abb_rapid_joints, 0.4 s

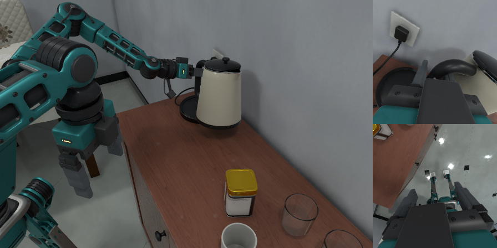R joints 119 6 -91 80 -61 97 -105, 408 40 327, 0 0 -100, 0 -100 0, 94. L joints 42 106 -72 104 -7 -37 142, 420 672 185, 75 60 -30, 66 -65 38, 36. Torso joints 215. Camera 684 -247 716, -27 73 -63, 94 33 -3
T_ROB_R: MoveAbsJ [119.4,6.0,-91.3,79.5,-61.4,96.8,-105.1], vmax, fine, tool0;
T_ROB_R: g_MoveTo 94.0;
T_ROB_L: MoveAbsJ [42.1,106.1,-72.0,104.5,-7.3,-36.7,141.6], vmax, fine, tool0;
T_ROB_L: g_MoveTo 36.0;
Set_torso [214.6];

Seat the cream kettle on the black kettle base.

T_ROB_R: MoveAbsJ [119.4,6.2,-91.3,79.9,-61.4,96.8,-104.9], vmax, fine, tool0;
T_ROB_L: MoveAbsJ [45.0,109.9,-78.9,102.9,-17.2,-34.3,151.1], vmax, fine, tool0;
T_ROB_L: g_MoveTo 0.0;
